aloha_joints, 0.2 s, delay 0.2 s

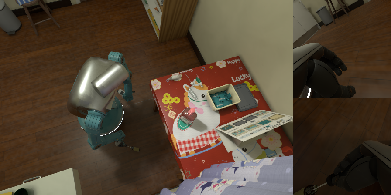R joints 18 22 -47 70 2 -61 -152, 317 -259 204, 51 2 -86, -78 -41 -47, 4, tips 16 36 124, 22 54 126, 4 55 125. L joints 35 12 -90 39 50 -71 -145, 150 275 190, -10 26 -96, 93 -32 -18, 36, tips 15 -21 124, 21 -72 126, 4 -72 125. Torso joints 19. Base. Camera 542 -464 2061, -6 37 -93, 97 23 3
[0.614, 0.218, -1.569, 0.685, 0.875, -1.245, -2.522, 0.38, 0.015, -0.021, 0.124, 0.021, -0.072, 0.126, 0.004, -0.072, 0.125, 0.310, 0.379, -0.827, 1.225, 0.030, -1.057, -2.654, 0.04, 0.016, 0.036, 0.124, 0.022, 0.054, 0.126, 0.004, 0.055, 0.125, 0.019, 0.000, 0.000, 0.000]

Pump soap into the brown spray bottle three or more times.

[0.614, 0.218, -1.569, 0.685, 0.875, -1.245, -2.523, 0.38, 0.015, -0.021, 0.124, 0.021, -0.072, 0.125, 0.004, -0.072, 0.125, 0.321, 0.376, -0.832, 1.222, 0.038, -1.077, -2.668, 0.00, 0.016, 0.050, 0.120, 0.021, 0.045, 0.122, 0.005, 0.049, 0.122, 0.019, 0.000, 0.000, 0.000]
